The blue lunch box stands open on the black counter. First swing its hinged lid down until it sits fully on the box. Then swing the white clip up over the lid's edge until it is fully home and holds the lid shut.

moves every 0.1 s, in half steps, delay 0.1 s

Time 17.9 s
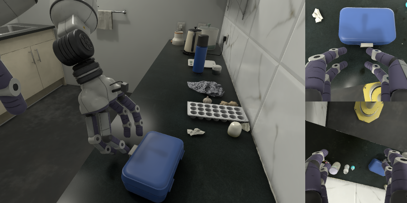C531 R445537278500600500491500600202t529383735i529616735m471616735r471384735e360467197 L479611368542589482461500408079t529554734i529449735m471449734r471551734e412478481

L471438534506500513500t500533500i500462500m500463500r500538500e460476533
L478422542507498518500t500534501i500463500m500464500r500538500e457474533
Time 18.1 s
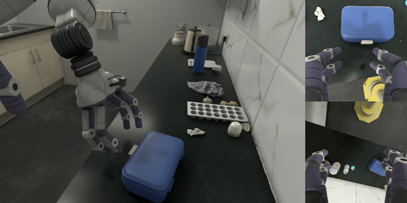C531 R445537278500600500491500600202t529383735i529616735m471616735r471384735e360467197 L476606371539591483460500408127t529579734i529426735m471426735r471574735e409477483

L483416543509498521500t500533501i500470501m500470501r500531501e461474525
L491412542509500521500t500519501i500479500m500480500r500520500e467476517
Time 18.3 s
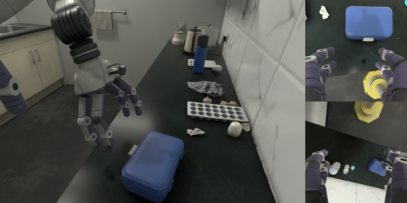C531 R445537278500600500491500600202t529383735i529616735m471616735r471384735e360467197 L473598376534593485461499408173t529601735i529402736m471402735r471599735e404474488

L495414541512500521500t500508500i500486499m500486499r500513499e475478511
L499418540511498519500t500504499e483478501
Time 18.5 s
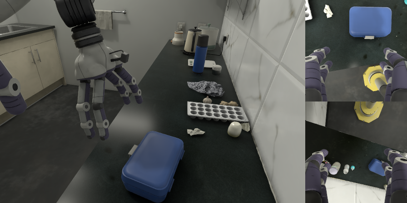C531 R445537278500600500491500600202t529383735i529616735m471616735r471384735e360467197 L472589380527595487460499408201t529614735i529388736m471389735r471612735e400473491

L501426536510498518500
L502448524509498514500t500502499
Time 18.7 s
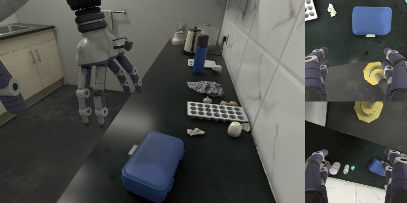C531 R445537278500600500491500600202t529383735i529616735m471616735r471384735e360467197 L471581385521597490460499408202t529617735i529383735m471384734r471617734e397471493

L503466516506498510500t500499500
L502484506
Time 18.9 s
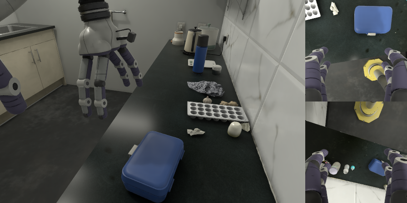C531 R445537278500600500491500600202t529383735i529616735m471616735r471384735e360467197 L471576387517598491460499408202t529618734i529383735m471383734r471617734e396470493

hold
L500500500
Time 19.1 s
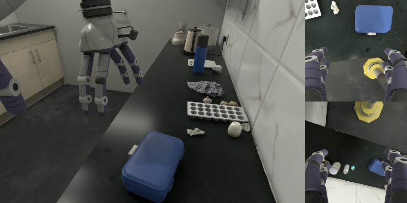C531 R445537278500600500491500600202t529383735i529616735m471616735r471384735e360467197 L471575388516598492461499408202t529617734i529383735m471383734r471617734e396469492

L500500500502500499500
hold
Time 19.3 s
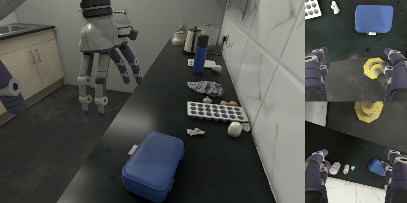C531 R445537278500600500491500600202t529383735i529616735m471616735r471384735e360467197 L471575388516599493461499408202t529617734i529383735m471383734r471617734e396469492

hold
hold
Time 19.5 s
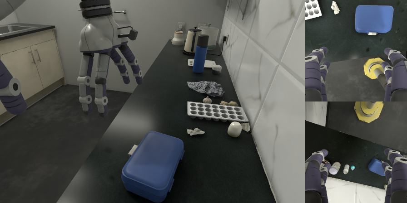C531 R445537278500600500491500600202t529383735i529616735m471616735r471384735e360467197 L471575388516598493461500408202t529617734i529383735m471383734r471617734e396468492

hold
hold
